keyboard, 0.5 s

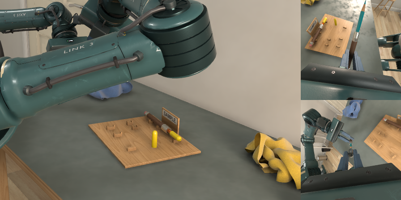R -122 201 941, -36 70 62, 85 52 -9, 16. L -178 311 1039, 36 71 -61, -86 0 -50, 13. Base. Camera 1226, 1 33 94, 100 -3 0

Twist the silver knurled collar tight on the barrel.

R> a16 f32 w27 x16 L> x13
